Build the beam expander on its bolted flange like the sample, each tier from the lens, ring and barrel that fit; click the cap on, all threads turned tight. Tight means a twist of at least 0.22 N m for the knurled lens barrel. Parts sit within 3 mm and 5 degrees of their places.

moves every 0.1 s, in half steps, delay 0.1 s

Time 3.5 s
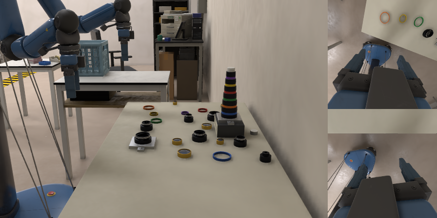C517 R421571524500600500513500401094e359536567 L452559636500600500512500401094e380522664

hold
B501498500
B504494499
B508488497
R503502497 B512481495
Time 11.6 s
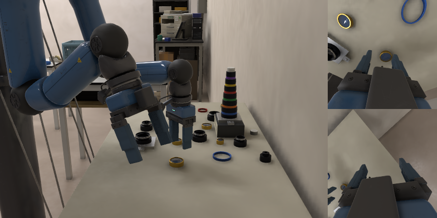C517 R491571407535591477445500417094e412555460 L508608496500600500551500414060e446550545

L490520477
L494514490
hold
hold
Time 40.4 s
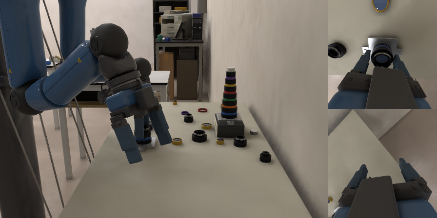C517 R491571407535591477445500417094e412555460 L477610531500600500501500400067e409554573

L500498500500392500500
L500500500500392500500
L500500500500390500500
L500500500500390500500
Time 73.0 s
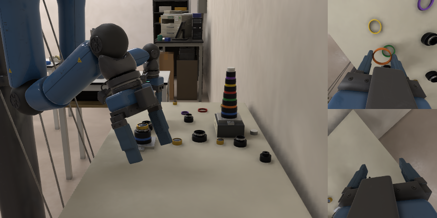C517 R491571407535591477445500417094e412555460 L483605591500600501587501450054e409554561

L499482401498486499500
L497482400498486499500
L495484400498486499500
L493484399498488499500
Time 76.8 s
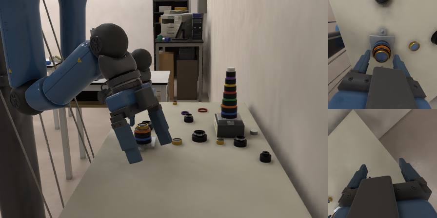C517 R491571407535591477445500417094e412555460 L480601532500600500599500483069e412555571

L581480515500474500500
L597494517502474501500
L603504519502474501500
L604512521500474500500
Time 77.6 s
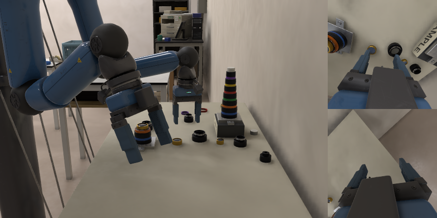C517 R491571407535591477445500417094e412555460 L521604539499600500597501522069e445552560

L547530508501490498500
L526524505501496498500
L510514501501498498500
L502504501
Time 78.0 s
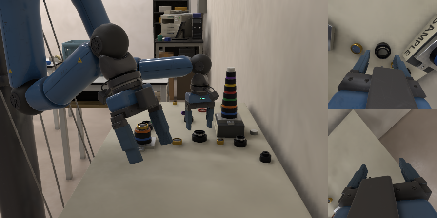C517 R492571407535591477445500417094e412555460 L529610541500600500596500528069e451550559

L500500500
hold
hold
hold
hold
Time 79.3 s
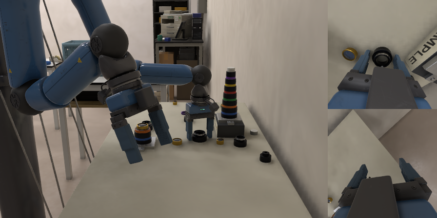C517 R491571407535591477445500417094e412555460 L529619541500600500596500528069e452550559

L500500500500500500477
hold
hold
hold
hold
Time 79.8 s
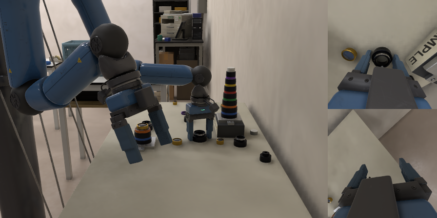C517 R491571407535591477445500417094e412555460 L529619541500600500596500528054e452550559

hold
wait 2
L494484498500494500500
L485466496500488500500
L465458493500482500500
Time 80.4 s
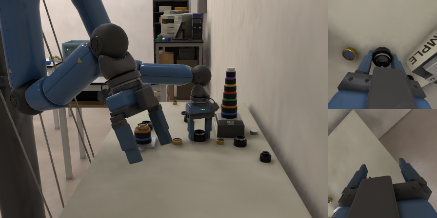C517 R492571407535591477445500417094e412555460 L528617540500600500595500531054e450551559

L443454489500476500500
L423452486500474500500
L409454484499474502500
L406456482499474502500
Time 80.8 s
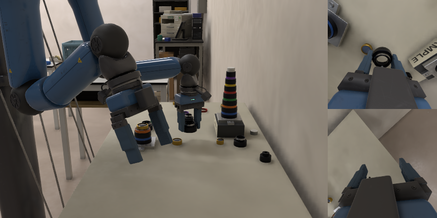C517 R491571407535591477445500417094e412555460 L514607538501600500588499547054e435554561

L406458482499474502500
L403462483499474502500
L401470482499474502500
L409484483499478502500
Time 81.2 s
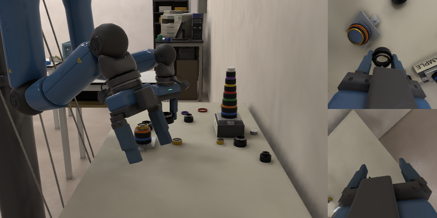C517 R491571407535591477445500417094e412555460 L493598534501600500577500564054e419555567

L424498484499482502500
L447510490500488500500
L470518494
L486512496
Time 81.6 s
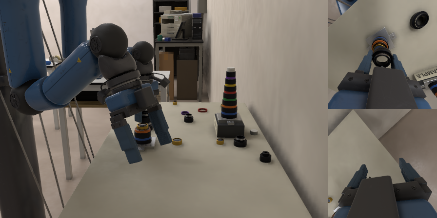C517 R491571407535591477445500417094e412555460 L478598532501600500569499572054e410554573

L496504499499500502500
hold
L500500500
L498500499
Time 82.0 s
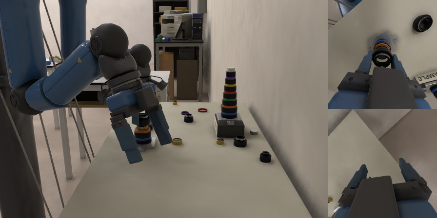C517 R491571407535591477445500417094e412555460 L477599531500600500569500572054e410554573

hold
hold
hold
L500508500
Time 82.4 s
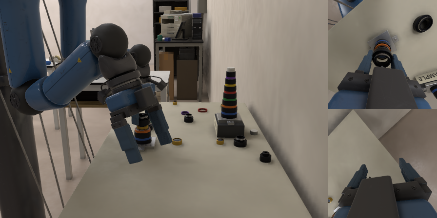C517 R491571407535591477445500417094e412555460 L477599531500600500569500572054e410554573

L500518500
L500518500
L500512500
L500508500
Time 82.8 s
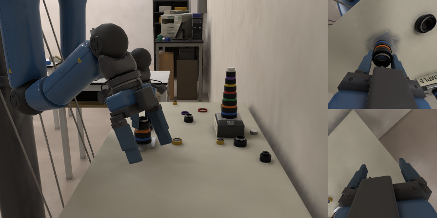C517 R491571407535591477445500417094e412555460 L477603531500600500569500572054e410554573

L500506500
hold
hold
L498504499500546500500
L498504499500592500500
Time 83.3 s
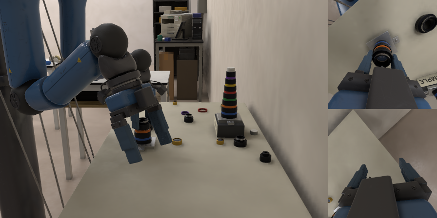C517 R491571407535591477445500417094e412555460 L477603531500600500579500562054e410554573

L498504499500608500500
L500502500500610500500
L500502500500610500500
L500502500500610500500
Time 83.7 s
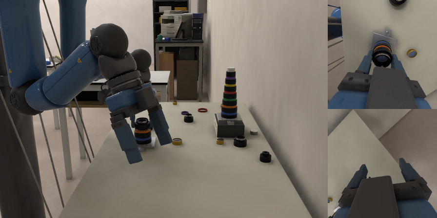C517 R491571407535591477445500417094e412555460 L477603531500600500599500484054e410554573

L500502500500610500500
L500502500500610500500
L500502500500610500500
L500502500500610500500
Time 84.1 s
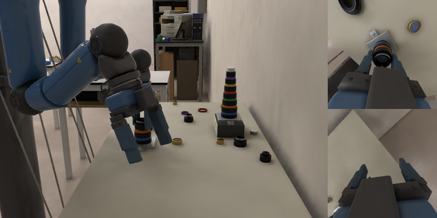C517 R491571407535591477445500417094e412555460 L477603531500600500554500416054e410554573

L500502500500610500500
L500502500500610500500
L500502500500610500500
L500502500500610500500
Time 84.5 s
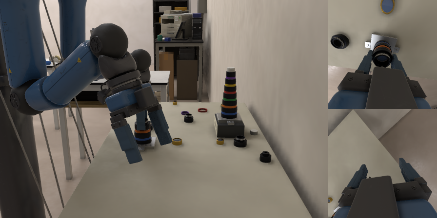C517 R491571407535591477445500417094e412555460 L477603531500600500474500404054e410554573

L500502500500610500500
L500502500500610500500
L500502500500610500500
L500502500500610500500
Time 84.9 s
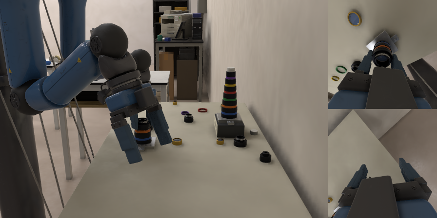C517 R491571407535591477445500417094e412555460 L477603531500600500411500455054e410554573

L500502500500610500500
L500502500500610500500
L500502500500608500500
L498502499500608500500
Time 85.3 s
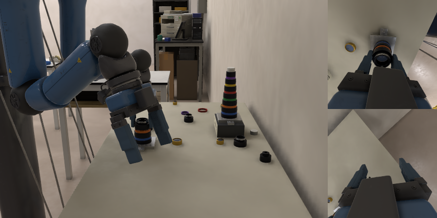C517 R491571407535591477445500417094e412555460 L477603531500600500407500536054e410554573

L498502499500610500500
L498502499500612500500
L498502499500610500500
L498502499500610500500
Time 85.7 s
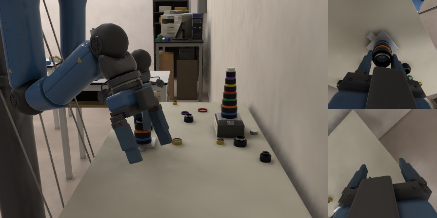C517 R491571407535591477445500417094e412555460 L477603531500600500465500594054e410554573

L498502499500610500500
L498502499500602500500
L498502499500564500500
hold
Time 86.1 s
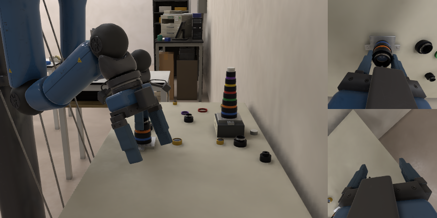C517 R491571407535591477445500417094e412555460 L477603531500600500532500595054e410554573

hold
hold
L498502499500500500510
L498502499500500500508
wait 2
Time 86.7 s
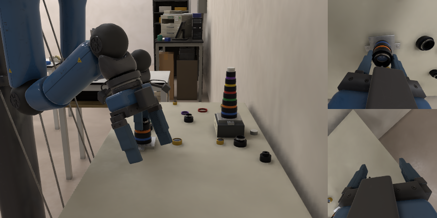C517 R491571407535591477445500417094e412555460 L477604531500600500533500594063e410554573

L500500500
hold
L500498500500476500500
L500498500500432500500
L500500500500402500500
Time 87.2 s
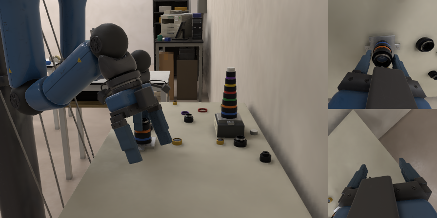C517 R491571407535591477445500417094e412555460 L477604531500600500519500598062e410554573

L500500500500392500500
L500500500500392500500
L500500500500392500500
L500500500500390500500
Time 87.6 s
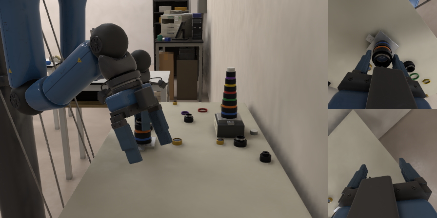C517 R491571407535591477445500417094e412555460 L477604531500600500441500581062e410554573

L500500500500392500500
L500500500500392500500
L500498500500392500500
L500498500500392500500
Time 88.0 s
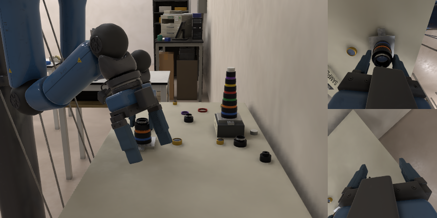C517 R491571407535591477445500417094e412555460 L477604531500600500400500509062e410554573

L500500500500392500500
L500500500500392500500
L500500500500390500500
L500500500500392500500
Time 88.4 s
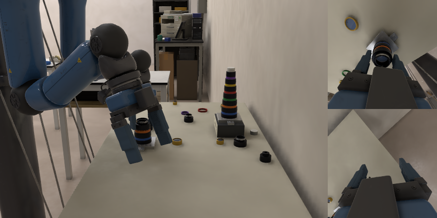C517 R491571407535591477445500417094e412555460 L477604531500600500426500432062e410554573

L500500500500392500500
L500500500500392500500
L500500500500392500500
L498498499498390499500
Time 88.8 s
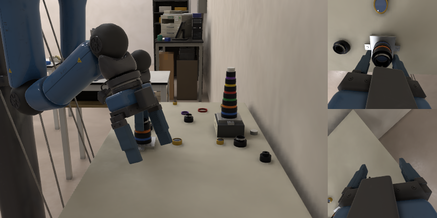C517 R491571407535591477445500417094e412555460 L477604531500600500501500400062e410554573

L498498499498392499500
L499500502500392500500
L500500500500390500500
L500500500500390500500
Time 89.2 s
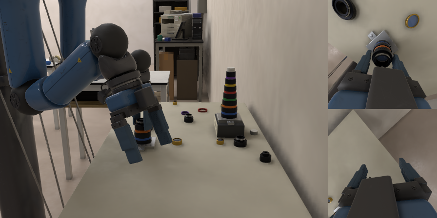C517 R491571407535591477445500417094e412555460 L477604531500600500575500434062e410554573

L500500500500392500500
L500500500500392500500
L500500500500392500500
L500500500500392500500
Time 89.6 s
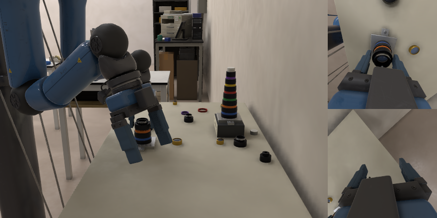C517 R491571407535591477445500417094e412555460 L477604531500600500599500512062e410554573

L500498500500392500500
L500498500500416500500
L500500500500462500500
L500500500500490500500
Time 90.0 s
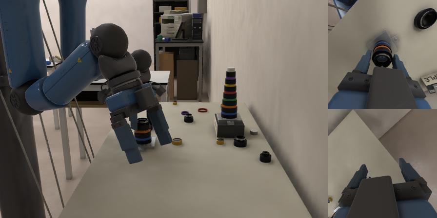C517 R491571407535591477445500417094e412555460 L477603531500600500570500572062e410554573

hold
L500500500500502500484
hold
hold
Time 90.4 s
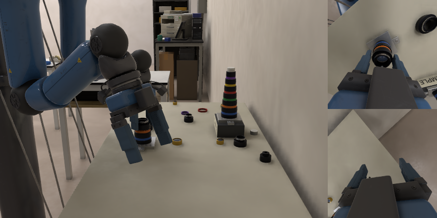C517 R491571407535591477445500417094e412555460 L477604531500600500569500572062e410554573

hold
hold
hold
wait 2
L498498499500546500500
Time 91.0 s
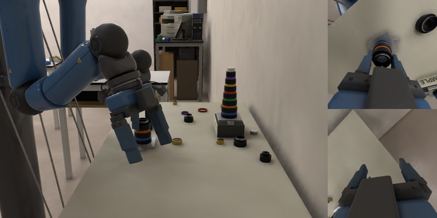C517 R491571407535591477445500417094e412555460 L477604531500600500569500572054e410554573

L498498499500592500500
L498498499500608500500
L500498500500608500500
L500498500500608500500
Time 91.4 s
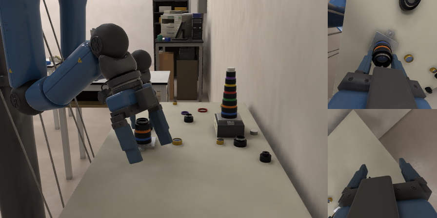C517 R491571407535591477445500417094e412555460 L477604531500600500600500504054e410554573

L500498500500608500500
L500498500500610500500
L500498500500610500500
L500498500500608500500
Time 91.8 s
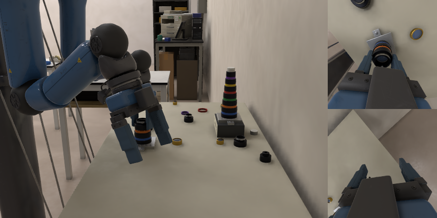C517 R491571407535591477445500417094e412555460 L477604531500600500570500428054e410554573

L500498500500608500500
L500498500500608500500
L500498500500608500500
L500498500500608500500
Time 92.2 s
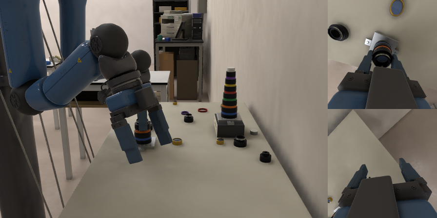C517 R491571407535591477445500417094e412555460 L477604531500600500494500400054e410554573

L500498500500608500500
L500498500500610500500
L500498500500610500500
L500498500500608500500
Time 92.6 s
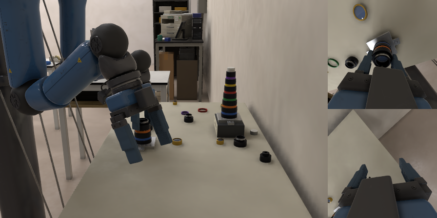C517 R491571407535591477445500417094e412555460 L477604531500600500421500438054e409554573

L500498500500608500500
L500498500500608500500
L500498500500608500500
L498498499502610501500
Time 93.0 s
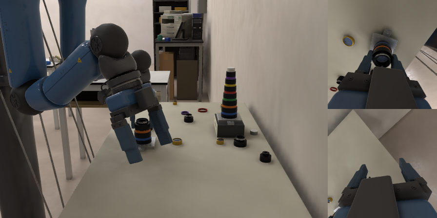C517 R491571407535591477445500417094e412555460 L477604531500600500401500516054e409554573

L498498499502610501500
L498498499500608500500
L498498499500608500500
L498498499500610500500
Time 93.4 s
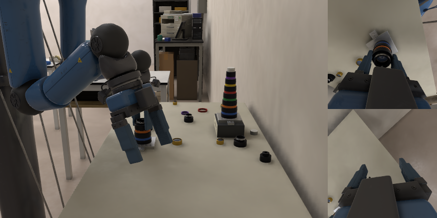C517 R492571407535591477445500417094e412555460 L477604531500600500446500584054e409554573

L498498499500610500500
L498498499500608500500
L498496499502600501510
L498496499502562501508
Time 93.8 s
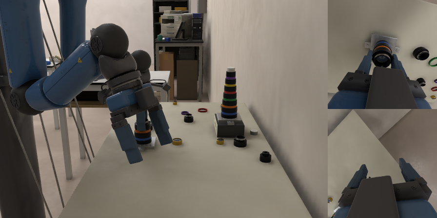C517 R492571407535591477445500417094e412555460 L477604531500600500524500597054e410554573

L498496499500522500500
hold
L500500500500492500500
L500502500500452500500
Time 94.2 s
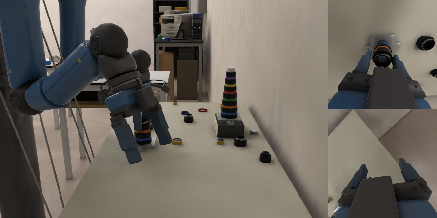C517 R491571407535591477445500417094e412555460 L477603531500600500532500595062e409554573

L500500500500412500500
L499500502499394502500
L500500500500392500500
L500500500500392500500
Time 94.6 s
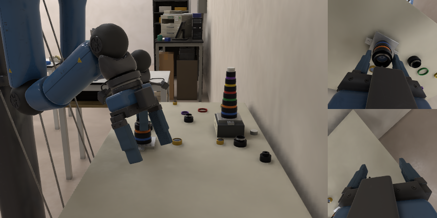C517 R491571407535591477445500417094e412555460 L477604531500600500459500591062e410554573

L500500500500390500500
L500500500500390500500
L500498500500392500500
L500498500500392500500
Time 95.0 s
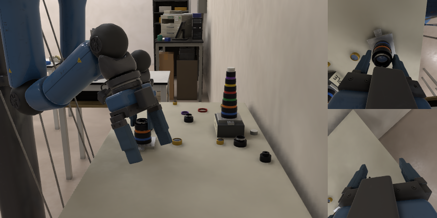C517 R491571407535591477445500417094e412555460 L477604531500600500405500530062e410554573

L500500500500392500500
L500500500500392500500
L500500500500392500500
L500500500500392500500
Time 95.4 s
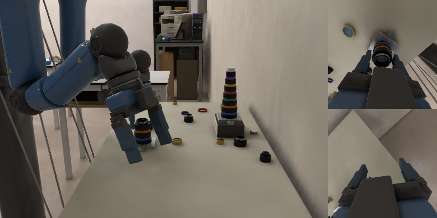C517 R491571407535591477445500417094e412555460 L477604531500600500414501449062e410554573

L500500500500390500500
L500498500500392500500
L500498500500392500500
L500500500498392499500
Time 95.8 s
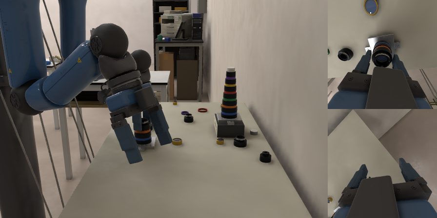C517 R491571407535591477445500417094e412555460 L477603531500600501480501402062e410554573

L498500499498392499500
L498500501500390500500
L500500500500392500500
L500500500500392500500
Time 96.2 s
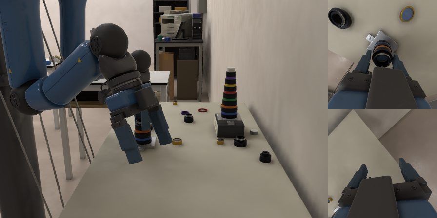C517 R491571407535591477445500417094e412555460 L477604531500600500559500420062e410554573

L500498500500392500500
L500500500500390500500
L500500500500390500500
L500500500500392500500
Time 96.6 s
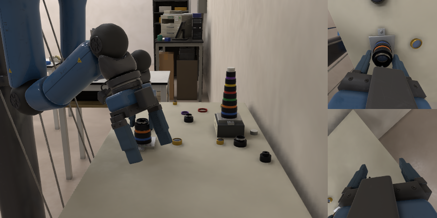C517 R491571407535591477445500417094e412555460 L477604531500600500600500491062e410554573

L500498500500392500500
L500498500500392500500
L500500500501400498500
L500500500501438498500
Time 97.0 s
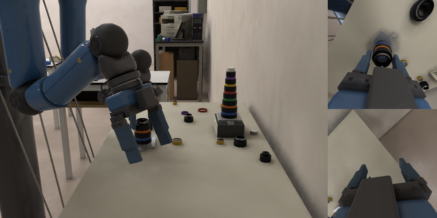C517 R491571407535591477445500417094e412555460 L477604531500600500575500566062e410554573

L500500500500480500500
hold
L500500500500500500484
hold
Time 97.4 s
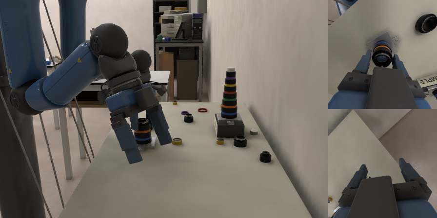C517 R491571407535591477445500417094e412555460 L477604531500600500569500573062e410554573

hold
hold
hold
hold
L498498499500546500490
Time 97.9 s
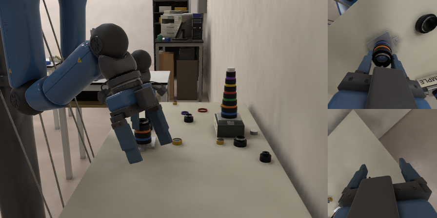C517 R491571407535591477445500417094e412555460 L477604531500600500569500573054e410554573

L498498499500594500500
L498498499500608500500
L498498499500608500500
L500498500500608500500
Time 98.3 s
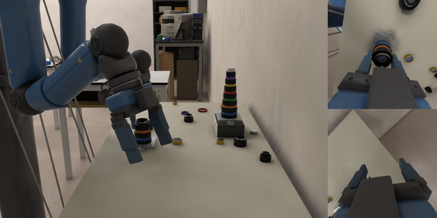C517 R492571407535591477445500417094e412555460 L477604531500600500600500504054e410554573

L500498500500608500500
L500498500500610500500
L500498500500610500500
L500498500500608500500
